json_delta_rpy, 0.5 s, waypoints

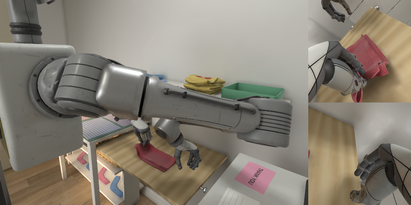R 513 -210 816, 0 1 -100, 90 -43 0, 32, tips 15 27 134, 25 75 136, 7 75 135, -12 76 131. L 549 100 787, 18 -3 -98, -3 100 -4, 3, tips 18 -46 133, 25 -66 135, 6 -66 135, -12 -61 132. Base. Camera -69 -563 1299, 70 66 -29, 69 -72 2

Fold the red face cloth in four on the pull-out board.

{"right": {"position": {"x": 0.0, "y": 0.2, "z": -0.3}, "thumb": {"thumb_x": -0.1, "thumb_y": 0.1, "thumb_z": 0.0}, "index": {"index_x": 0.0, "index_y": -0.3, "index_z": 0.2}, "middle": {"middle_x": 0.0, "middle_y": -0.3, "middle_z": 0.6}, "ring": {"ring_x": 0.0, "ring_y": -0.1, "ring_z": 0.0}}, "left": {"position": {"x": 0.9, "y": -43.1, "z": 38.5}, "rotation": {"roll": 1.3, "pitch": -2.6, "yaw": -0.1}, "grip": 0.00, "thumb": {"thumb_x": 4.6, "thumb_y": -34.8, "thumb_z": -20.3}, "index": {"index_x": -2.9, "index_y": 21.6, "index_z": -8.9}, "middle": {"middle_x": -0.4, "middle_y": 12.8, "middle_z": -5.7}, "ring": {"ring_x": 0.0, "ring_y": 0.5, "ring_z": -0.2}}}
